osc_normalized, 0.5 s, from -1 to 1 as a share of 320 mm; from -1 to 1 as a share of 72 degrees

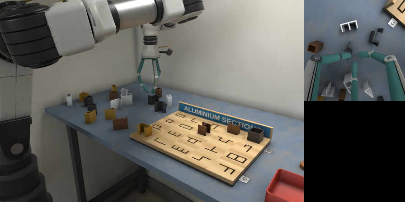R 597 17 877, -1 0 -100, -99 -12 1, 20, tips 0 -16 200, 15 8 200, -14 9 200. Base. Camera -139 -729 1217, 66 67 -35, 71 -71 -2

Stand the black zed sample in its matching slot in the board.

[0.007, 0.020, -0.006, 0.003, 0.001, -0.039, 0.76, 0.000, 0.000, 0.000, 0.000, 0.000, 0.000, 0.000, 0.000, 0.000, 0.000, 0.000, 0.000]
